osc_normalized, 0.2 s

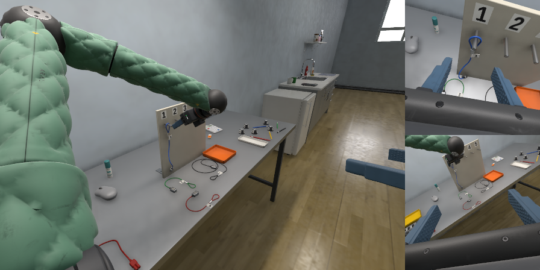R 525 70 1293, 33 91 -25, 93 -36 -6, 110. L 612 700 1168, -10 81 -57, 99 13 0, 65. Camera 126 71 1462, 64 66 -40, 72 -70 0

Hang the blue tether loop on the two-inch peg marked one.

[0.000, -0.003, 0.000, 0.000, 0.000, 0.000, -1.00, 0.005, -0.083, 0.080, 0.000, 0.000, 0.000, -0.28]
